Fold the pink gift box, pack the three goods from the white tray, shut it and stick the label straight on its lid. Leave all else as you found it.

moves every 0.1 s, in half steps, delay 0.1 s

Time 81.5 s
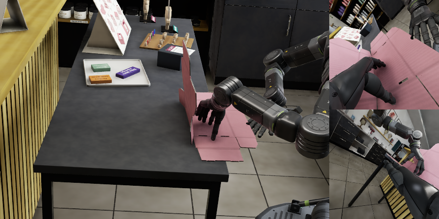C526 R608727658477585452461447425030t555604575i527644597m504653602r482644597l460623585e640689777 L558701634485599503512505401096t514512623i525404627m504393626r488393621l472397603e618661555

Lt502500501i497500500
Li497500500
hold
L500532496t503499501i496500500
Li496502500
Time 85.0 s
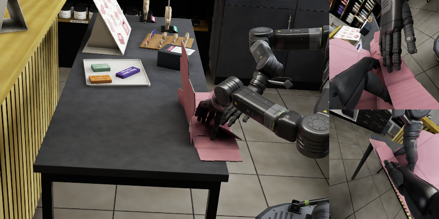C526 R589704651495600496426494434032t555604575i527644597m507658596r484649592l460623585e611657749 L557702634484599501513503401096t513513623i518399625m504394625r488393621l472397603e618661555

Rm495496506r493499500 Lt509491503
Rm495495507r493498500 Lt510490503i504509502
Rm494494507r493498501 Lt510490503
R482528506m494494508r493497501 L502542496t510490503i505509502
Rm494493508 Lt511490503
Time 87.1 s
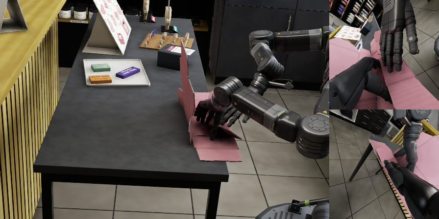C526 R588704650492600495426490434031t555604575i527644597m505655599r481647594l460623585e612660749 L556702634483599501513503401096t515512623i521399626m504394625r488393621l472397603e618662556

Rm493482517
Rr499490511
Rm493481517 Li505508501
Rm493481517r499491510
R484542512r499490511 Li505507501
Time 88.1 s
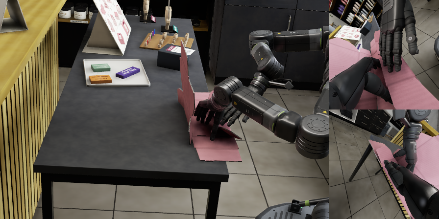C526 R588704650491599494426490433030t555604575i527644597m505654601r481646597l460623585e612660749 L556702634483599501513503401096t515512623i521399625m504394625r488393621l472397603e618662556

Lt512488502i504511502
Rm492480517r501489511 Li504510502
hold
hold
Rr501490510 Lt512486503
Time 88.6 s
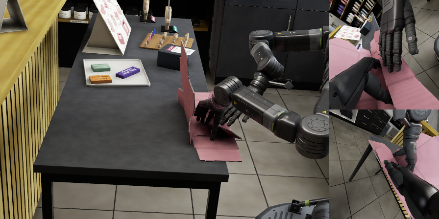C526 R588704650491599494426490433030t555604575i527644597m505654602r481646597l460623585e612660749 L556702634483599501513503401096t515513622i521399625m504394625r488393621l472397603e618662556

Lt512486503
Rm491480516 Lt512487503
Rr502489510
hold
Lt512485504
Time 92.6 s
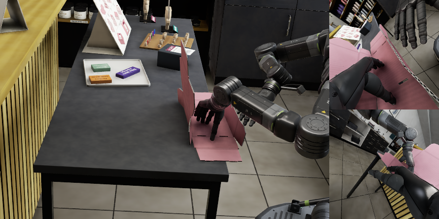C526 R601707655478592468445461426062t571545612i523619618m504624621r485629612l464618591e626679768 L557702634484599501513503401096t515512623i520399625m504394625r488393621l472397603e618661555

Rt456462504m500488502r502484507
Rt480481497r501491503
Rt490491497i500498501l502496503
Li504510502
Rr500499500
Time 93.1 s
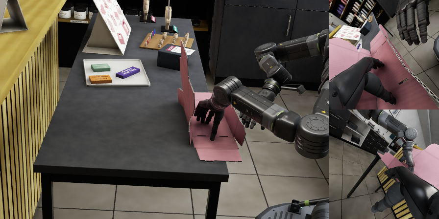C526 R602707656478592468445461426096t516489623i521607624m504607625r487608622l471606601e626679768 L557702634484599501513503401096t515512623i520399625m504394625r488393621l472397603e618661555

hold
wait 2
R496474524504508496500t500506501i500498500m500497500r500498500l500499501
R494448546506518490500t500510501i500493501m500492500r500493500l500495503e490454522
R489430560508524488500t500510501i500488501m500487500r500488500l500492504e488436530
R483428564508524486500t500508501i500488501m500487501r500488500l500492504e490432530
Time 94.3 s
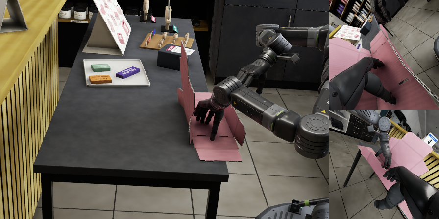C526 R593685677485597481422477442075t515503624i521593626m504593625r488592622l472594607e625658779 L556702634484599501513503401096t515512623i521399625m504394625r488393621l472397603e618661555

R413488561508526486500t500497500i500499500
R407504557508526486500e496478498
R406516553508526486500l500499500e490482490
R406526547510526486500 Lt507490502i503510502
R406532545510526488500l501499501
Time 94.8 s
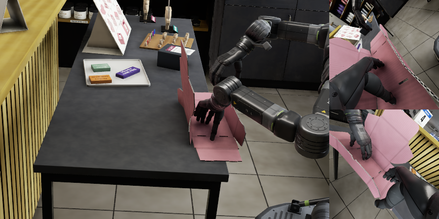C526 R572683692495599491408492461072t515504624i521590625m504591625r488591622l472592608e624651780 L556702634484599501513503401096t515512623i521399625m504394625r488393621l472397603e618661555

R406538541510528488500
R408546539508528488500
R410548537508526488500l500501500 Lt507488503
R416550535508524488500e474504450
R446546522506516492500e484506464
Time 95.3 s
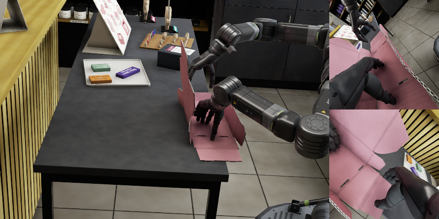C526 R549693703506600499402505483072t515503624i521590625m504591625r488591622l473591609e618652770 L556702634484599501513503401096t515513622i521398625m504394625r488393621l472397603e618661555

R480538508
R500530502 Lt507489503
R506522500500500502500
R508512502
R512510502 Lt507490503i502510503
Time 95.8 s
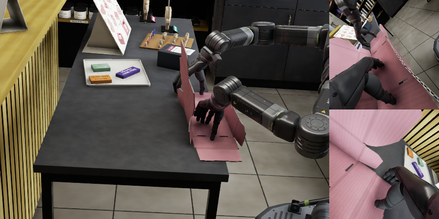C526 R543701706509600501401509491072t515503624i521590625m504591625r488591622l473592608e617654766 L556702634484599501513503401096t515513623i521399625m504394625r488393621l472397603e618661555

R514508502500502498500 L508540498
R518508502i500499500m500498501 L510540498496504494500
R520508504500504496500m500497501 L512540498496506494500t506491502
R520508504500506496500 L512538498496508496500i503509502
R522508504500506496500i500497500m500495500 L514538498496508496500
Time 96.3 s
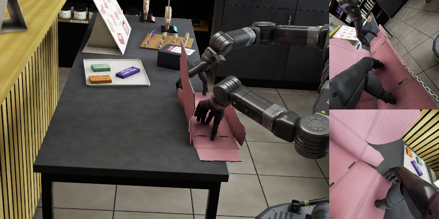C526 R546701706507600501401507492075t515503624i521593625m504593625r488591622l473592608e618655769 L557702634484599501512503401096t515513623i520399626m504394625r488393621l472397603e618661555

R524510504500506496500m500494500 L514538498496508496500t506491502i505508501
R522510504500506496500i500496500 Li505508502
R518508502m500494501 L512538498496506494500t505491502i505510502
Ri500496501m499494501 Li505512503m499500501
R506506500m500494501 Li505513503
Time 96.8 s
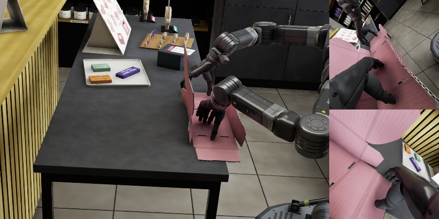C526 R551701707507600500400507497073t515503624i521591625m504592625r488591622l473592608e619655771 L558702634484599501508502400096t514512623i520398625m504393625r488393621l472397603e618661555

R502490500 Lt505493501
R500476500 Li505513503
R498476500m500494500 Lm499501501
R498488500i500501500m500495499
Ri500502500 Lt505494502i505512503
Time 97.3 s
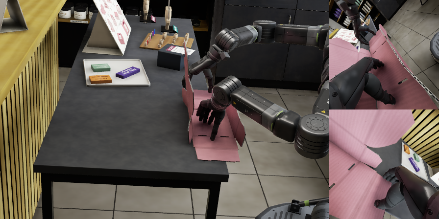C526 R551697707508600500400508497071t515503624i521588626m504589626r488591622l473592608e619653771 L558702634484599501507502400096t514512622i520398625m504393625r488393621l472397603e618661555

hold
Lt505494501
Rm500497499 Lt505494501i505509502
Lt505495500
Li506508501m499500500
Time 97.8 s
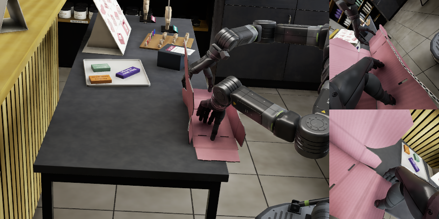C526 R551697707509600500400509497071t515503624i521590626m504589626r488591622l473592608e619653771 L558702634484599502507503400096t514513622i521399626m504394626r488393621l472397603e618661555

Rm500498499 Li506508502
Lt505495501i506510502
Rm500498500 Li505512503
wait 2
Rm500498500 Li505511502m500501500
Rm500499500 Li505510502
hold
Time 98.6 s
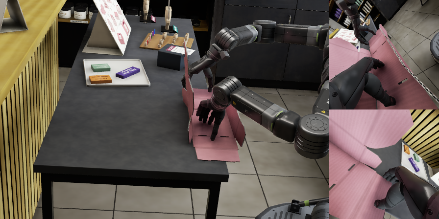C526 R551697707509600500400509497072t515503624i521590626m504589625r488591622l473592608e619653771 L558702634484599502507503400096t514513621i521399625m504394625r488393621l472397603e618661555

hold
hold
Rm500501500
Rm500502500
Lm501500500
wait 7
Li504511502
hold
hold
hold
R520488498492494502500e512496524
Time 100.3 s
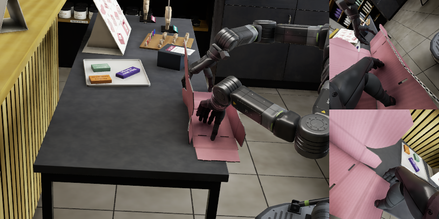C526 R551697707509600500400509497072t515503624i521590626m504590625r488591622l473592608e619653771 L558702634484599501507503400096t514513621i521398625m504394625r488393621l472397603e618661555

R542476496482488504500e528502546
R558472493474484504500e541512558
R564480489470480504500e545522558
R566494483470480504500
R566510481470480504500
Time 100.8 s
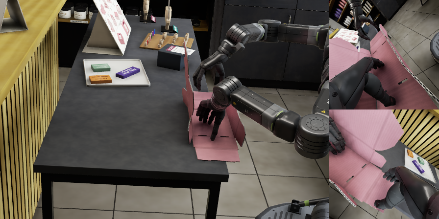C526 R563692704506598483401503483072t515503624i521590626m504590625r488591622l473592608e626655781 L558702634484599501507503400096t514513621i521398625m504394625r488393621l472397603e618661555

R560526477470480504500
R552538480470480504500
R530528486480488502500
hold
hold
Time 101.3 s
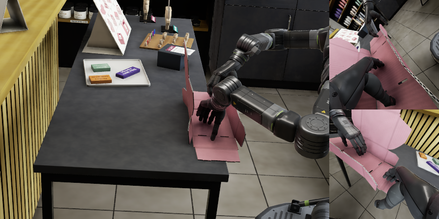C526 R576698699506593463405495470072t515503624i521590626m504590625r488591622l473592608e637667790 L558702634484599502507503400096t514513621i521398625m504394625r488393621l472397603e618661555

hold
hold
hold
Lm499500500
hold
hold
hold
Lm501500500
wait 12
R494504470
R485508444
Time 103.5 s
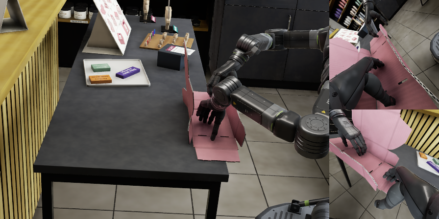C526 R576698699507593463405495470072t515503624i521590626m504590625r488591622l473592608e637667790 L558702634484599502507503400096t514513621i521398625m504394625r488393621l472397603e618661555

R473510438500502500500
R460508458500510500500
R448504482500520500500e470498464
R438500497500528500500 Lm499500500
R438498491500530500500t500501500
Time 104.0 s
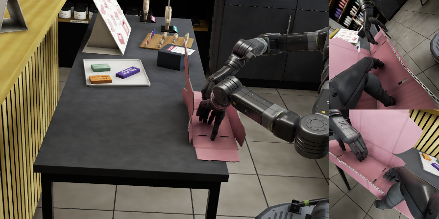C526 R568700688505593463403495476072t515503624i521590626m504590625r488591622l473592608e629669780 L558702634484599502507503400096t514513621i521398625m504394625r488393621l472397603e618661555

R450500472500528500500
R470500450500520500500
R487502440500512500500 Lm501500500
R498502472498504500500t502502500
R500502518494500500500t503501500
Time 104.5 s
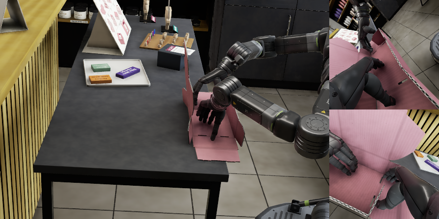C526 R558699679498593463400496496072t513503624i521590626m504590625r488591622l473592608e621670767 L558702634485599502507503400096t514513621i521398625m504394625r488393621l472397603e618661555

R497502568490500500500e537504558
R493502592488500500500e549500572 L508538498496504496500i504511503
R485500602490496500500e549494572
R475502596494490500500t500499500
R457502574498484500500t499499500
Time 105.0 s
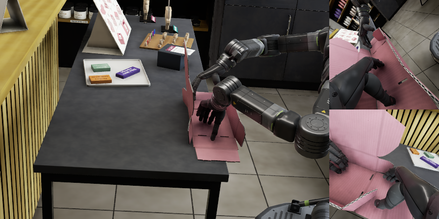C526 R556699694498590456400495495071t516504624i521590626m504590625r488591622l473592608e629670779 L558702634484599501507503400096t514513621i521398625m504393625r488393621l472397603e618661555

R442502547500482498500
R430502517500480498500r499501500
R432500493500480500500
R450500466500478500500
R478500450500478500500 Li504512502
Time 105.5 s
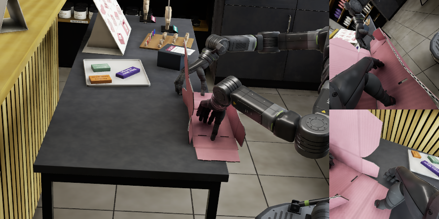C526 R543700704505589455402496480072t515503624i521590626m504590625r487591622l473592608e626667777 L558702634484599501507502400096t514513621i521398625m504393625r488393621l472397603e618661555

R512500452500480500500
R538500468500484502500 Li504512503m499500500
R558502481e520504530 Li504513503
R568502489500502500500
R566500481500514500500 Li504511502
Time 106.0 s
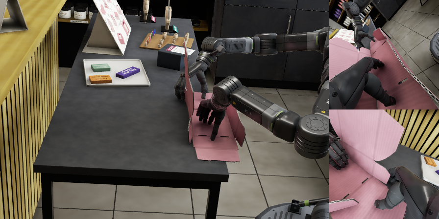C526 R547700694512589456406495465072t515503624i521590626m504590625r487591622l473592608e624667774 L558702634484599501507502400096t514513621i521398625m504393625r488393621l472397603e618661555

R558502469500524498500i500499499
R542504458500532498500
R526504458500532498500r501495500 Lm501500500
R512504470500522498500i501498500
Rr500496501
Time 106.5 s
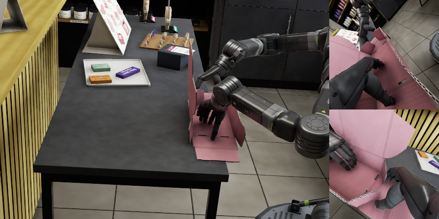C526 R559699687502589455401495486072t515503624i521590625m504590625r488593621l473592608e627670777 L558702634484599502506503400096t514513621i522398625m504393625r488393621l472397603e618661555

Rr500497501
hold
Ri500500501r499497501
hold
R498504498r499496500
Li503511502
R498506484504502498500t500494500i501506500m500506500r499503500l499505498
R498506464512510498500i501509500r499506500l499506498 Li502511502
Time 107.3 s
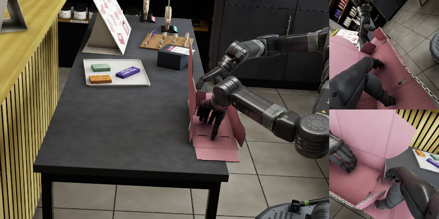C526 R560699686500589455401495490072t515503624i521590626m504590625r488590622l473592608e627670776 L558702634484599502507503400096t514513621i522398625m504393625r488393621l472397603e618661555

R500506446520512500500t500494500i501509499
R499506440524508500500t501497500i501506499m500502500r500506500l500502499
R499504442526504500500i502504499e455470428
R500504446526502500500t504499501r501502500
R500504452524502500500t507499501r501499500
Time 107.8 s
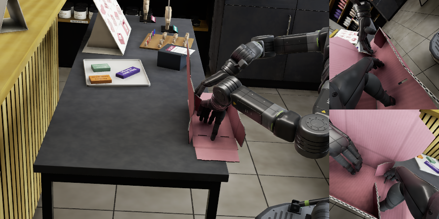C526 R560700676496596471400495497086t510496624i521599625m504596625r487598622l472597606e618667763 L558702634484599502506503400096t513513621i521398625m504393625r488393621l472397603e618661555

R500504456522500500500t507499500i501501500e471470436
R498504470516500500500r500499500e480470454
Rt502503501i499497501m500499500
R498504498t500508501i499493501m500498500
hold
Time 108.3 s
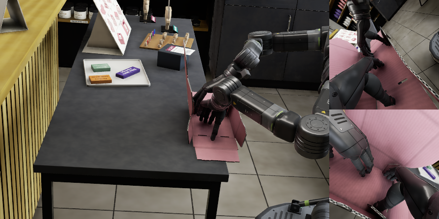C526 R560701667496599486400495496086t515496624i522599625m504596625r488597622l472597606e612660751 L558702634484599501506502400096t513513621i521398625m504393625r488393621l472397603e618661555

Rt500508501
Rt500506501 L506538498m499501500
Rt500503500i500501500m500501500
Rt500501500i500502500
Rt501500500
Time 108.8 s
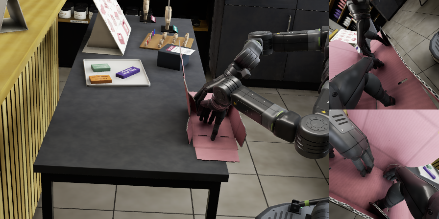C526 R560701667496599486400496496078t515501625i521593626m504594625r488597622l472597606e612660750 L558702634484599501506502400096t513513621i521398625m504394625r488393621l472397603e618661555

Rt501499500i500502499m500502500
Lm501500500
hold
Rt500499500
hold
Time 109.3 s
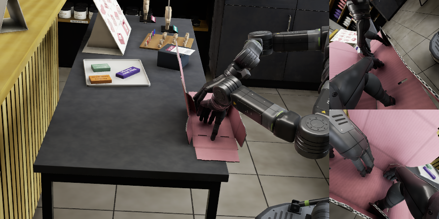C526 R560701667496599486400496496080t515500625i521595625m504596625r488597622l472597606e612660750 L558702634484599501506502400096t513513621i521398625m504394625r488393621l472397603e618661555

Rt500498500
Ri500502500
hold
Lm500500501
Ri500501500
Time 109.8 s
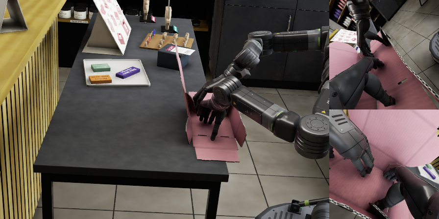C526 R560701667496599486400496496081t515500625i521596625m503596625r488597622l472597606e612660750 L558702634484599501506502400096t513513621i521398625m504394625r488393621l472397603e618661555

hold
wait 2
R494502534488500500500t501499500
R493500562476500500500 Li502511503
R491500572474500500500 Lt506496501
R494498554478498500500t499501500i500499500
